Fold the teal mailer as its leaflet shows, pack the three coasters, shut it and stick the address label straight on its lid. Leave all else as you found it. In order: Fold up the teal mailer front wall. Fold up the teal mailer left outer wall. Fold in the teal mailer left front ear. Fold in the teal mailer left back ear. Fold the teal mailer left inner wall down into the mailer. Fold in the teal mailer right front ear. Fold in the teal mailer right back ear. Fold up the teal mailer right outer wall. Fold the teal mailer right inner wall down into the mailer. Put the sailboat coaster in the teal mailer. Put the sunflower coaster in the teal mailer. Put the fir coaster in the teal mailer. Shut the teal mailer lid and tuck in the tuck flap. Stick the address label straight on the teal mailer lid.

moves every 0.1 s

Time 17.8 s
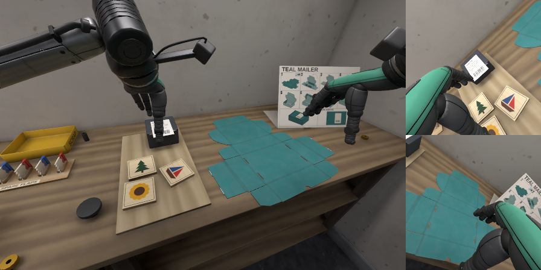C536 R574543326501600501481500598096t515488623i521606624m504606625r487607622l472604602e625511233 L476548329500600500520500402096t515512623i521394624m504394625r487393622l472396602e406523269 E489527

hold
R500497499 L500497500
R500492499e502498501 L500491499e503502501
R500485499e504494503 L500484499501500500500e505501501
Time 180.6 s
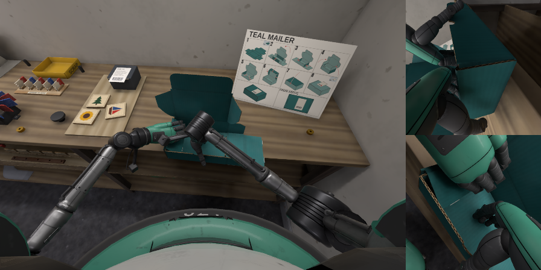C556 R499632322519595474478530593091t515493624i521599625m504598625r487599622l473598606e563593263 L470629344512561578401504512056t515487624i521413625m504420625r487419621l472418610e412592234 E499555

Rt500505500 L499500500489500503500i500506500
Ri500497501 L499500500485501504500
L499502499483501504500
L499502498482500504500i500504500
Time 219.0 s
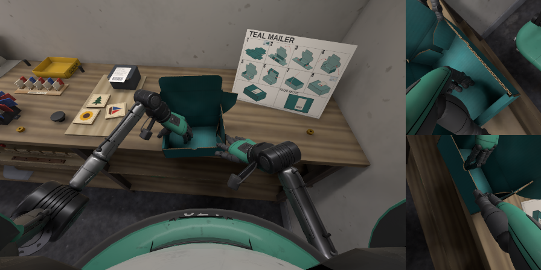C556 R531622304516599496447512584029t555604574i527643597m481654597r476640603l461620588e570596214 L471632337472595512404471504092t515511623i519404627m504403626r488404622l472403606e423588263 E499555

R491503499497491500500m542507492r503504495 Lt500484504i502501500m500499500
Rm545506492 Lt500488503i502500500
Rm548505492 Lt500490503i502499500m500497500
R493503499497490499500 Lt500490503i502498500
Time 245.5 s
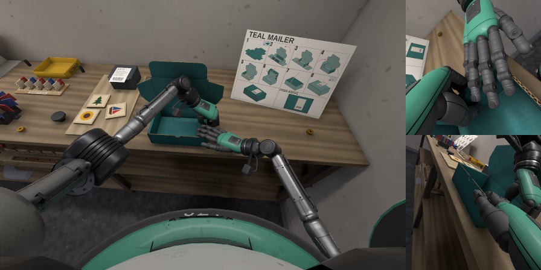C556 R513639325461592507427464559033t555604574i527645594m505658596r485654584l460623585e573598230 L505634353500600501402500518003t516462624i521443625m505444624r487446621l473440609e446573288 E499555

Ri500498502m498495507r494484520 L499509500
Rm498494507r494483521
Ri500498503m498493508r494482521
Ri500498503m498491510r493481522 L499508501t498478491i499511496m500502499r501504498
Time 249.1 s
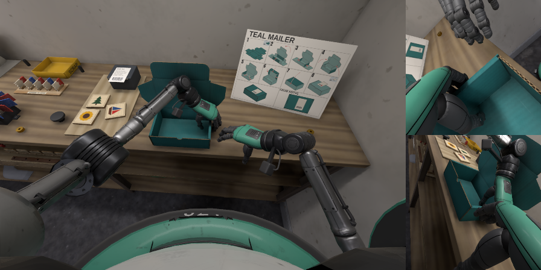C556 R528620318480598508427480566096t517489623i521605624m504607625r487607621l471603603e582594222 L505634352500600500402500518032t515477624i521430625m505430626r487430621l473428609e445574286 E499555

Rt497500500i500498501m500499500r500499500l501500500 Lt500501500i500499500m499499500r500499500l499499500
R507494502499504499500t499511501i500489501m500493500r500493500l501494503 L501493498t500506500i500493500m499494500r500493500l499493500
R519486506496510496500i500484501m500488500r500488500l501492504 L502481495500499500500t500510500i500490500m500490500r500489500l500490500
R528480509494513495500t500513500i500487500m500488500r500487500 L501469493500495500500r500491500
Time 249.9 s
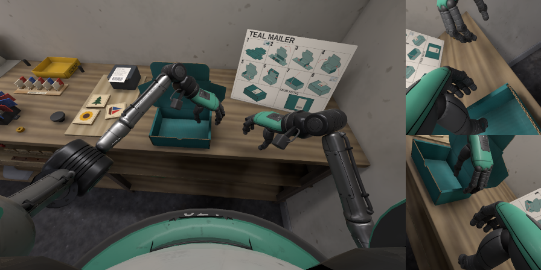C556 R546608323492600500449496586056t515511624i521581625m504583625r487581621l473588609e584594228 L504615346500600501400500502058t515490624i521416625m504417626r487416621l473413609e435577282 E499555

R531478509494514494500t500504500i500497500m500495500r500495500l500495500 L493488490499493500500t500517500i500484500m500483500r500485500l500489498
R531478510493515494500m500497500l500496500 L489492490499494500500t500517500i500485500m500483500r500484500l500489496
R531479510493515494500t499500500i500499500l500497500 L487493491500494500500t500513499m500487499r500490500l500490496
R530478510493514494500t500506500i500497500m500497500 L483494491500494500500r500493500l499492496
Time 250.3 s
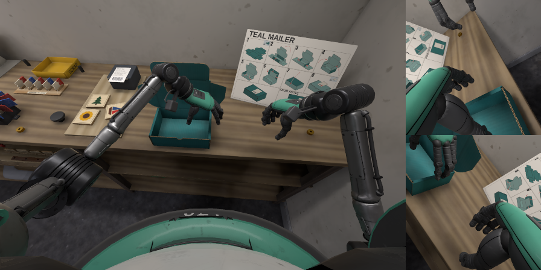C556 R559599326499600492468508594049t515514624i521578625m504578625r487578621l472581609e586593238 L500611342500600500400500493096t515509624i521399625m504397625r487399622l473400605e429580278 E499555

R530478509494514494500t500502500i501500500m500499500 L480494491500494500500i500496499r500495500
R523484507495511495500t500505500i500498500m500499500 L477494491500495500500i500497499m500499500
R511492503t500499500i500501500m500501500 L475495492500495500500l500498499
L472496493499494500500
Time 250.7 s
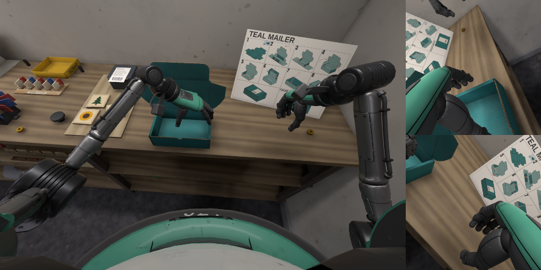C556 R566593328503599486481514597044t515517624i521577625m504577625r487578621l472580609e589591246 L490609339500600501401500485096t515510624i521396625m504395625r487394622l472398603e421581272 E499555

L469497493499494500500
L466497494500494500500
R500500500 L464497494500494500500
L461498494499494500500
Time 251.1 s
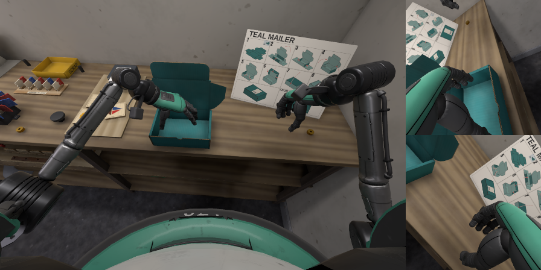C556 R566593328503599486480514597046t515516624i521577625m504578625r487578621l472580609e589591246 L476608336500600500403500476096t515510624i521396625m504395625r487394622l472396603e412581265 E499555

L459499494499494500500
L456499495500494500500
L454499495500495501500
L465500496500496501500
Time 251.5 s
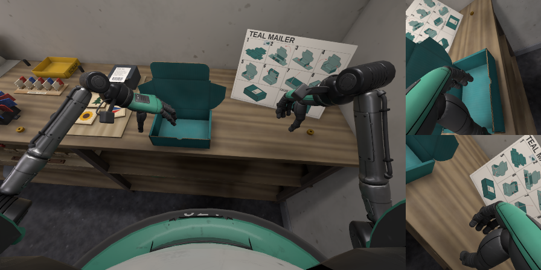C556 R566593328503599486480514597046t515516624i521577625m504578625r487578621l472580609e589591246 L458607334500600500405500469096t515510624i521396625m504395625r487394622l472396603e402579257 E499555

L483500498
hold
hold
hold
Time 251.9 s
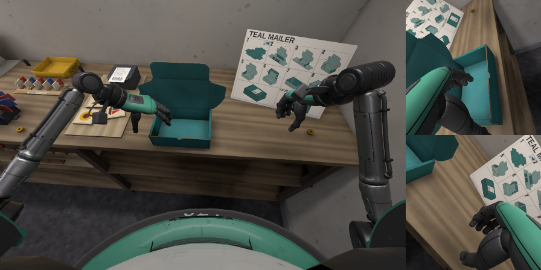C556 R566593328503599486480514597046t515516624i521577625m504578625r487578621l472580609e589591246 L456607334500600501405500468096t515510623i521396625m504395625r487394622l472396603e399578255 E499555

hold
B500501500
B501506499
B503516496
B506529494
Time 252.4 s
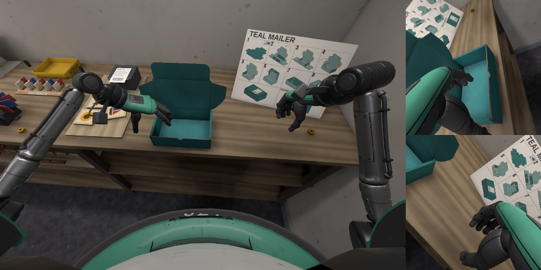C556 R566593328503599486480514597046t515516624i521577625m504578625r487578621l472580609e588591247 L455607334499600501405499468096t515510623i521396625m504395625r487394622l472396603e398578255 E499555

B509540491
B511549490
B512556488
B513561487
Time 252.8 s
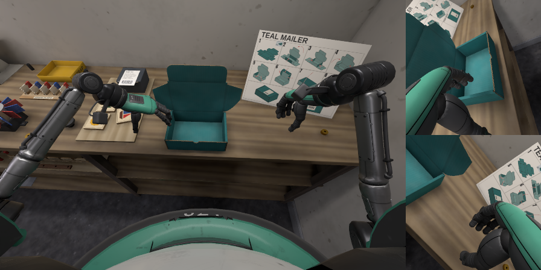C556 R566593328503599486480514597046t515516624i521577625m504578625r487578621l472580609e589591246 L456607334500600500405500468096t515510623i521396625m504395625r487394622l472396603e399578255 E499555

B514563486
B514563486
B513562486
B512559487
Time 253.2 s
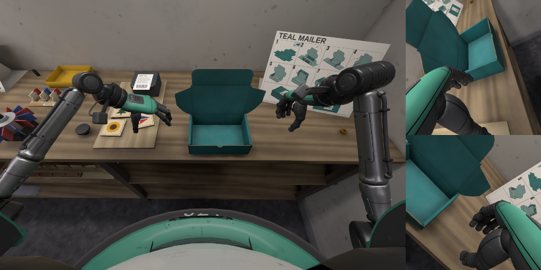C556 R566593328503599486480514597046t515516624i521577625m504578625r487578621l472580609e590591246 L456607334500600500405500468096t515510623i521396625m504395625r487394622l472396603e400578255 E499555

B511553489
B510545491
B508535492
B505525494
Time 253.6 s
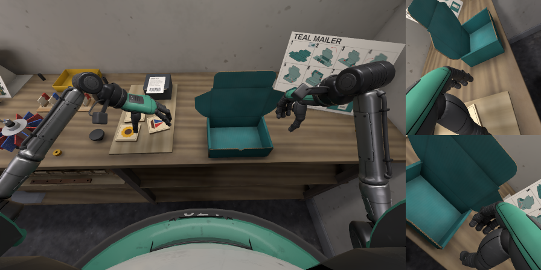C556 R567593328504599486480514597046t515516624i521577625m504578625r487578621l472580609e591591246 L456608334500600500405500468096t515510623i521396625m504395625r487394622l472396603e401578255 E499555

B502513497
hold
hold
hold
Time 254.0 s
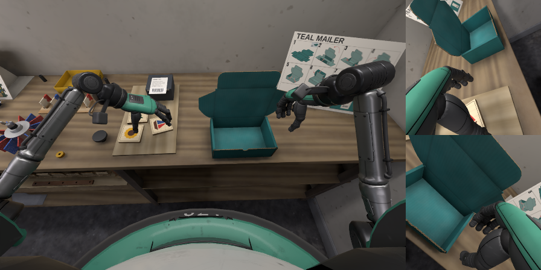C556 R566593328503599486480514597046t515516624i521577625m504578625r487578621l472580609e590591247 L456607334500600500405500468096t515510623i521396625m504395625r487394622l472396603e400578255 E499555

hold
hold
hold
hold
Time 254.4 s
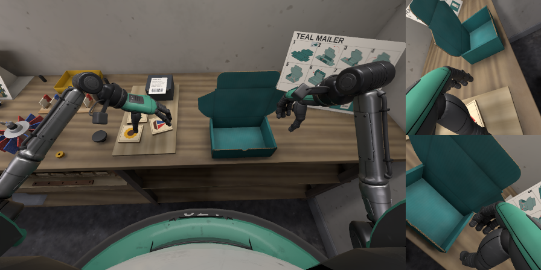C556 R566593328503599486480514597046t515516624i521577625m504578625r487578621l472580609e590591246 L456607334500600500405500468096t515510623i521396625m504395625r487394622l472396603e400578255 E499555

hold
L501501503
L499508520
L497517538
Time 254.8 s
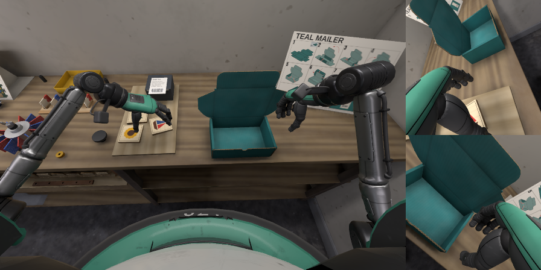C556 R566593328503599486480514597046t515516624i521577625m504578625r487578621l472580609e589591247 L456609337500600500405500468096t515510623i521396625m504395625r487394622l472396603e401578257 E499555

L496524547
L497527546
L498529537
L498530526501499500500
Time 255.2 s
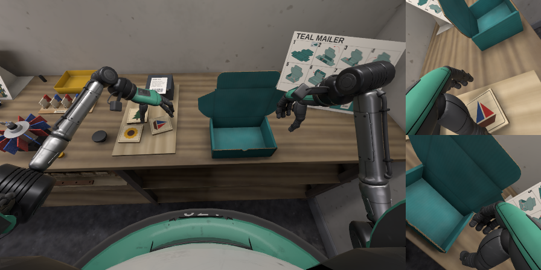C556 R566593328503599486480514597046t515516624i521577625m504578625r487578621l472580609e589590246 L454619354500600499405500468096t515510623i521396625m504395625r487394622l472396603e410577269 E499555

L498531513
L499529505
L500526501
L500522500
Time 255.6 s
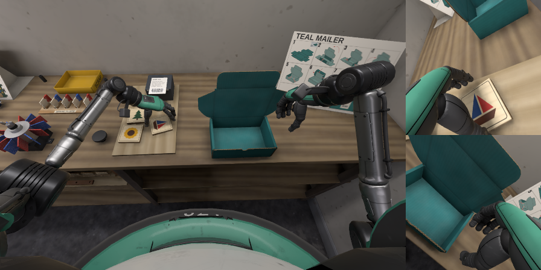C556 R566593328503599486480514597046t515516624i521577625m504578625r487578621l472580609e589591246 L454631358500600500405500467096t515510623i521396624m504395625r487394622l472396603e415578272 E499555

L500513499
L500505500
hold
Lt500494501i500506501m500504500r500503500l500502501
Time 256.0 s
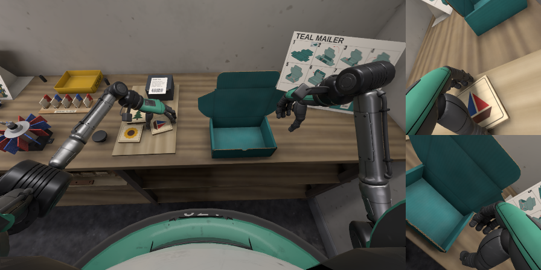C556 R566593328503599486480514597046t515516624i521577625m504578625r487578621l472580609e589591247 L454634358500600501405501467096t515510623i521396625m504395625r487394622l472396603e416579272 E499555

Lt500489501i500511501m500509500r500508500l500506503
Lt500486501i500514501m500513501r500512500l500508504
Lt500489500i500510500m500514501r500512500
Lt500495501i500502501m500500501r500505500l500504502
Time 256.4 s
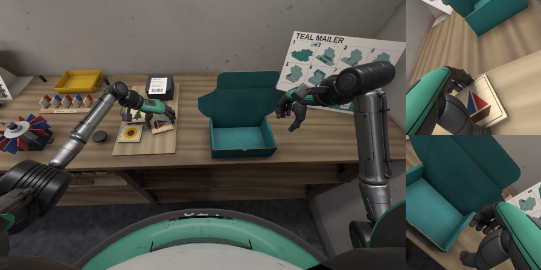C556 R566593328503599486480514597046t515516624i521577625m504578625r487578621l472580609e589591246 L454634358500600501405501467084t515503624i521405625m504404625r487405622l472404607e416579271 E499555

Lt500486502i499506501m500499500r501501500
Lt500476502i499511502m500501501r501502500
Lt500474501i499513501m500503500
Lt500474500i500514501m500505500r500504501l500501501
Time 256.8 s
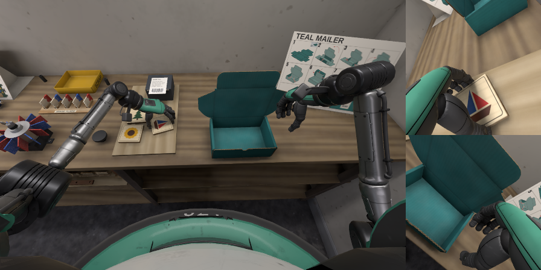C556 R566593328503599486480514597046t515516624i521577625m504578625r487578621l472580609e590591247 L454634358500600501405501467083t516501625i521404626m504403625r487403621l472406607e416579272 E499555

Lt500476500i500515501
hold
Lr500504500
hold
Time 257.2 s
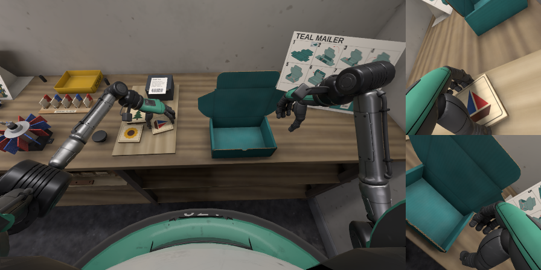C556 R566593328503599486480514597046t515516624i521577625m504578625r487578621l472580609e589591246 L454634358500600501405500467083t516501625i521404625m504403625r487404622l472407608e416579271 E499555

L500499499
L500486499
L499470500
L500456500
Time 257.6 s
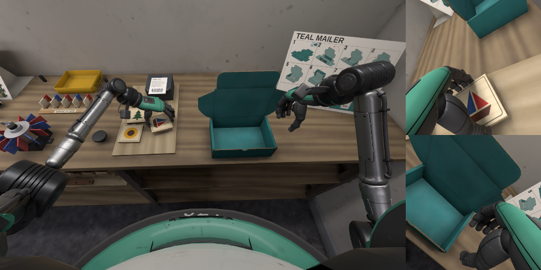C556 R566593328503599486480514597046t515516624i521577625m504578625r487578621l472580609e589591246 L454629357500600500406500467083t515501625i521404625m504403625r487403621l472407608e414578271 E499555

L502451497
L511456489500499500500
L522464481500498500500
L533474472499498500500
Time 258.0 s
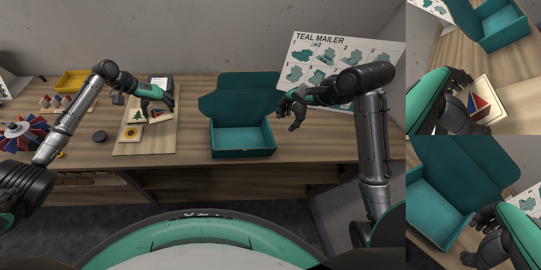C556 R566593328503599486480514597046t515516624i521577625m504578625r487578621l472580609e590590246 L458611354500600501406500466083t515501625i521404625m504403625r487403621l472407608e410577270 E499555

L539479467
L543485466499499500500
L545488468500498500500
L548493470500498500500
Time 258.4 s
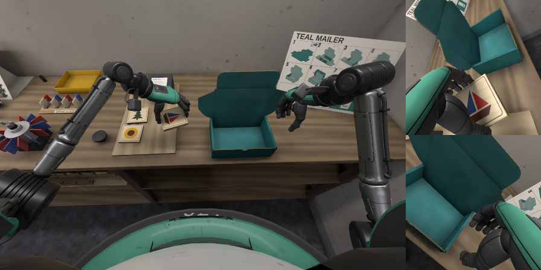C556 R566593328503599486480514597046t515516624i521577625m504578625r487578621l472580609e589591246 L475605341499600501407499464083t515501625i521404625m504403625r487403621l472407608e411580266 E499555

L550496474500498499500
L552500477499498499500
L553502480499498500500
L554504482500497500500
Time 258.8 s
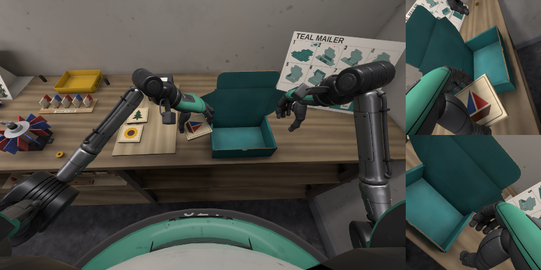C556 R566593328503599486480514597046t515516624i521577625m504578625r487578621l472580609e589590246 L496604331499600500408500461083t515501625i521404625m504403625r487403621l472407608e420584267 E499555

L554506486
L554507496500503499500t499476500r501505501
L553507507500509499500e536493523
L550508520500512500500e535483531
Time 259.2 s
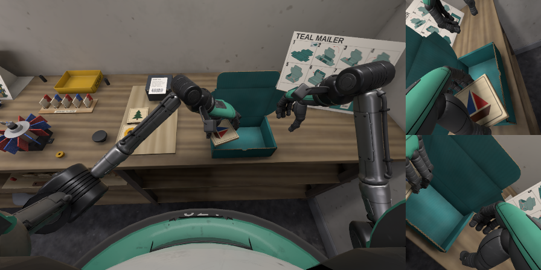C556 R566593328503599486480514597046t515516624i521577625m504578625r487578621l472580609e589591247 L519607329500600500407500464083t515501625i521404625m504403625r487403622l472407608e434585273 E499555

L545511528501513500500e538479531
L539520528501513499500
L533532521501512499500
L520544512501508499500r500504500
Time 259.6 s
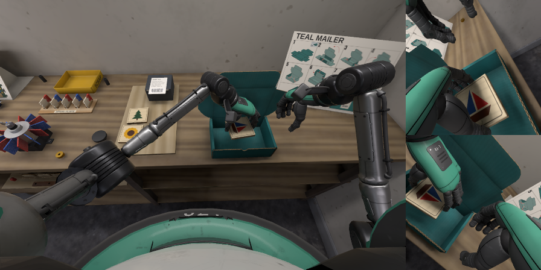C556 R566593328503599486480514597046t515516624i521577625m504578625r487578621l472580609e589590246 L535616339499600500402499481083t515501625i521404625m504403625r487403622l472407608e449578282 E499555

L507549505501504499500e512501498
L499544501e501502498
L498533501e500501499
L498522501e501500500
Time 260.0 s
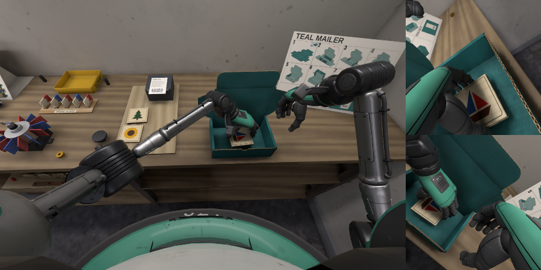C556 R566593328503599486480514597046t515516624i521577625m504578625r487578621l472580609e589591246 L537633340500600500401500485083t515501625i521404625m504403625r487403621l472407608e453578282 E499555

L500514500t500482501i500511501m500504500e500499501
L500506500t500494501i500504501m500501500r500501500
Lt500501500i500499500m500499500r500499500
Lt500501500m500498500r500498500l500498500
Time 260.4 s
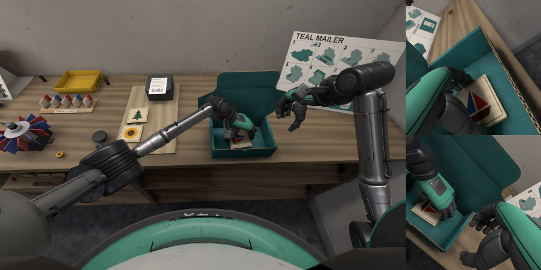C556 R566593328503599486480514597046t515516624i521577625m504578625r487578621l472580609e589591246 L537636341500600501401500485085t515503624i521403626m504403625r487403621l472407608e453577283 E499555

L499501500t500501500i500498500m500497500r500498500l500498499
Lt500501500i500498500m500497500r500497500l500497499
Lt500505500i500495500m500493501r500494500l500494497
Lt500508498i500494499m500491500r500494500l499490495
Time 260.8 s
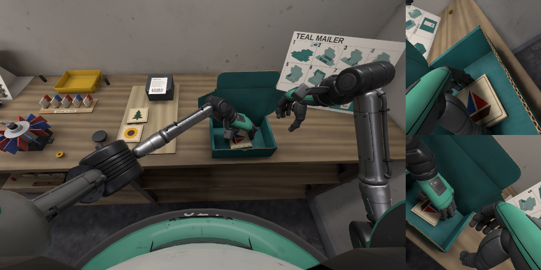C556 R566593328503599486480514597046t515516624i521577625m504578625r487578621l472580609e589591246 L537636341500600501401501485090t515505625i521399625m504401625r487399621l473405607e453577282 E499555

Lt500508498i500496499m500491500l499491495
Lt500503499m500494500l499494497
Lm500496500
Lm500498500
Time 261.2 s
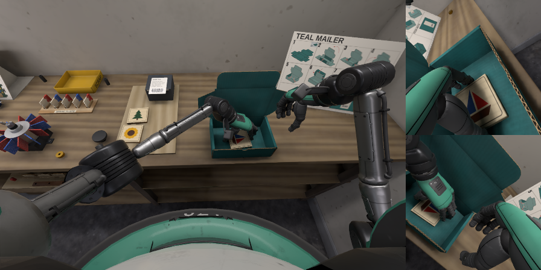C556 R566593328503599486480514597046t515516624i521577625m504578625r487578621l472580609e589591246 L537636341500600501401501485096t515512623i521399626m504392625r487395621l472398603e453578282 E499555

Lt500499500
Lm500500501
Lm500501500
hold
Lm500502500
L500497500
L500477500m500503501
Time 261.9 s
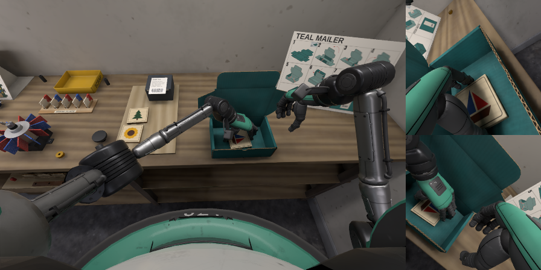C556 R566593328503599486480514597046t515516624i521577625m504578625r487578621l472580609e589591246 L537636340500600501401500485096t515511623i521399626m504393625r487395621l472397603e453578282 E499555

L499455499
L495444496500497500500m500501500
L488447491499494501500t500492502i500499500m500502500r500503500l500502501
L476458483499491501500t500487502i500505500m500507500r500509500l500506503
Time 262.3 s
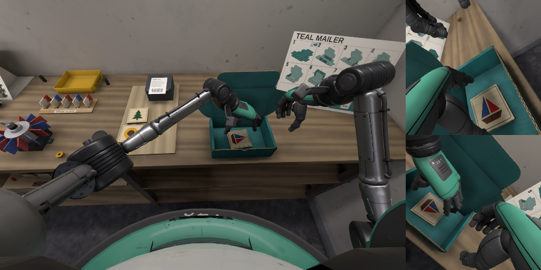C556 R566593328503599486480514597046t515516624i521577625m504578625r487578621l472580609e589591246 L535617339500600501402500481096t515510623i521399626m504395626r487396621l472397603e446576285 E499555

L465470475500488500500t500485501i500509500m500511500r500513500l500508504
L455482472500486500500i500510500m500511500r500513500
L450487475499487500500t500509500i500496500m500497500r500494500l500497498
L446491486499492500500t500515499i500491500m500490500l500492496
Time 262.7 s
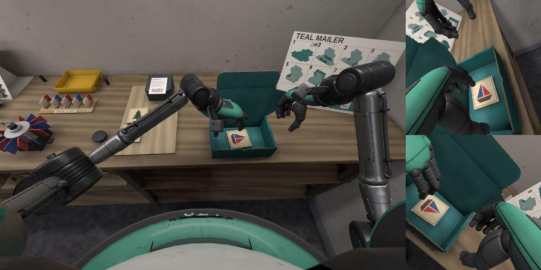C556 R566593328503599486480514597046t515516624i521577625m504578625r487578621l472580609e589591246 L519607329500600501407501464077t515498625i521407626m504405626r487408622l472404606e427580277 E499555

L444494498499498500500
L443496507499504501500i500495499r500494500l500497498
L443496511499507501500i500497499
L443496513499508500500
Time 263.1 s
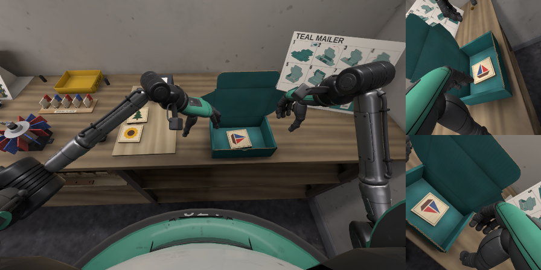C556 R566593328503599486480514597046t515516624i521577625m504578625r487578621l472580609e589591246 L496605330500600501406500466096t515510624i521398625m504396626r487395622l472397603e410576271 E499555

L443497513499508500500l500499500
L443498513500508500500
L443499513500507501500
L443501513499507501500
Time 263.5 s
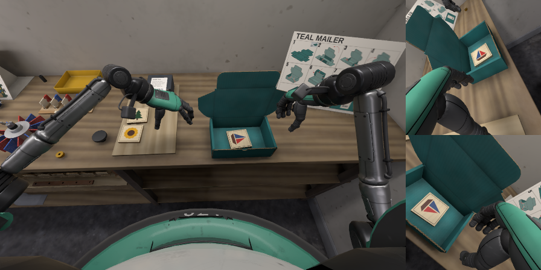C556 R566593328503599486480514597046t515516624i521577625m504578625r487578621l472580609e589591246 L472604335500600501403500476096t515511624i521398625m504396626r487395622l472396603e399570266 E499555

L444503514499508500500
L444506514500508500500
L445509514500508500500
L445512514500507501500
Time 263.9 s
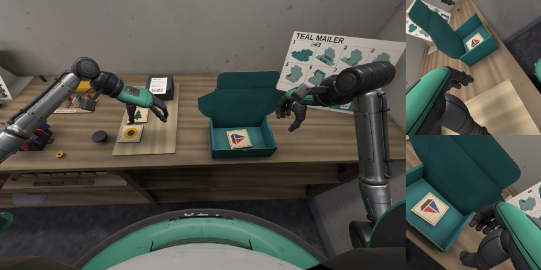C556 R566593328503599486480514597046t515516624i521577625m504578625r487578621l472580609e589591246 L449606340500600500401500487096t515511624i521397625m504396626r487395622l472396603e394566264 E499555

L446514514500507501500
L446517514500507501500
L450517513500507500500
L468511509500505500500
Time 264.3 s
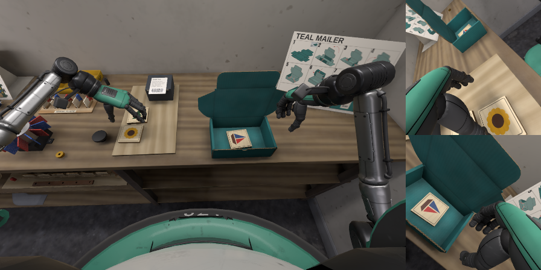C556 R566593328503599486480514597046t515516624i521577625m504578625r487578621l472580609e589591246 L427612345500600500400500497096t515511624i521397625m504396626r487395622l472396603e394564266 E499555

hold
hold
hold
hold
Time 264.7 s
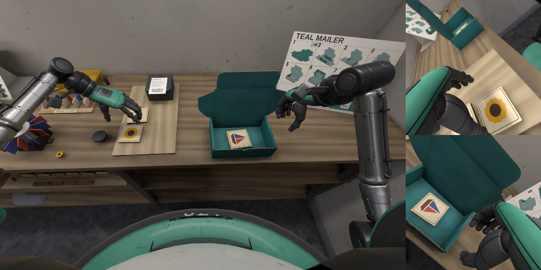C556 R566593328503599486480514597046t515516624i521577625m504578625r487578621l472580609e589591246 L424613346500600500400500499096t515511624i521397625m504396626r487395622l472396603e395564267 E499555

L501522498
L501542496500499500500
L501548496
L501537499
